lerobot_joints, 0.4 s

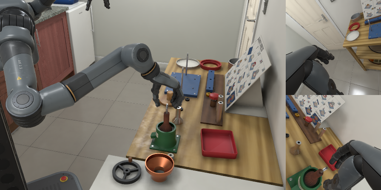R joints -15 58 16 121 44 -72 32, 482 -490 199, 1 0 -100, 96 -30 1, 39, tips 17 17 124, 26 73 125, 6 72 125, -15 73 121. L joints 25 64 1 129 60 -98 40, 525 303 375, 0 0 -100, -100 0 0, 96, tips 17 13 122, 29 -106 123, 6 -107 125, -18 -107 121. Torso joints 753. Camera 26 -1182 705, 40 77 -50, 88 -47 -1
{"right_j1.pos": -15.3, "right_j2.pos": 58.2, "right_j3.pos": 16.2, "right_j4.pos": 120.6, "right_j5.pos": 43.8, "right_j6.pos": -71.8, "right_j7.pos": 32.1, "right_grip.pos": 40, "right_thumb_x.pos": 16.8, "right_thumb_y.pos": 17.1, "right_thumb_z.pos": 124.1, "right_index_x.pos": 25.9, "right_index_y.pos": 72.7, "right_index_z.pos": 125.1, "right_middle_x.pos": 5.6, "right_middle_y.pos": 72.1, "right_middle_z.pos": 124.8, "right_ring_x.pos": -14.9, "right_ring_y.pos": 72.5, "right_ring_z.pos": 120.8, "left_j1.pos": 25.3, "left_j2.pos": 63.8, "left_j3.pos": 1.4, "left_j4.pos": 129.0, "left_j5.pos": 59.8, "left_j6.pos": -98.5, "left_j7.pos": 40.5, "left_grip.pos": 100, "left_thumb_x.pos": 16.8, "left_thumb_y.pos": 12.6, "left_thumb_z.pos": 122.0, "left_index_x.pos": 29.1, "left_index_y.pos": -106.0, "left_index_z.pos": 123.5, "left_middle_x.pos": 5.6, "left_middle_y.pos": -106.9, "left_middle_z.pos": 124.6, "left_ring_x.pos": -18.0, "left_ring_y.pos": -107.0, "left_ring_z.pos": 121.0, "t1.pos": 753.3}

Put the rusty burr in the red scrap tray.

{"right_j1.pos": -14.3, "right_j2.pos": 54.4, "right_j3.pos": 7.7, "right_j4.pos": 116.4, "right_j5.pos": 36.3, "right_j6.pos": -65.1, "right_j7.pos": 33.4, "right_grip.pos": 33, "right_thumb_x.pos": 16.8, "right_thumb_y.pos": 21.0, "right_thumb_z.pos": 123.1, "right_index_x.pos": 25.7, "right_index_y.pos": 68.3, "right_index_z.pos": 124.5, "right_middle_x.pos": 5.6, "right_middle_y.pos": 71.1, "right_middle_z.pos": 124.3, "right_ring_x.pos": -14.4, "right_ring_y.pos": 68.5, "right_ring_z.pos": 120.8, "left_j1.pos": 25.2, "left_j2.pos": 63.8, "left_j3.pos": 1.4, "left_j4.pos": 128.9, "left_j5.pos": 59.9, "left_j6.pos": -98.4, "left_j7.pos": 40.4, "left_grip.pos": 100, "left_thumb_x.pos": 16.8, "left_thumb_y.pos": 12.6, "left_thumb_z.pos": 122.0, "left_index_x.pos": 29.1, "left_index_y.pos": -106.0, "left_index_z.pos": 123.5, "left_middle_x.pos": 5.6, "left_middle_y.pos": -106.9, "left_middle_z.pos": 124.6, "left_ring_x.pos": -18.0, "left_ring_y.pos": -107.0, "left_ring_z.pos": 121.0, "t1.pos": 753.4}
